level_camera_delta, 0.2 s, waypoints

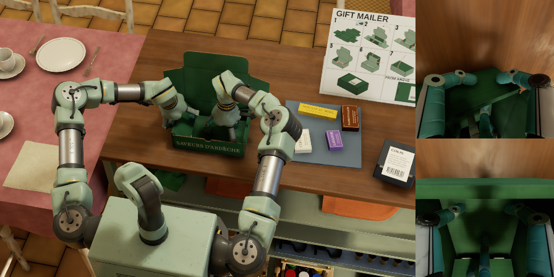R 23 1538 1213, -1 100 0, -65 -1 -76, 80, tips 0 -48 147, 41 24 146, -43 24 147. L -131 1515 1278, 17 92 36, -34 -29 89, 46, tips 0 30 133, 21 -12 133, -34 -20 138. Base. Camera 1555, -2 79 61, 100 3 0

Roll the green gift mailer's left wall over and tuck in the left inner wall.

R499521499500500499485t500499500i485501500m504501501 L499505513518498501499t500500500i503499500m502502500 B500500500
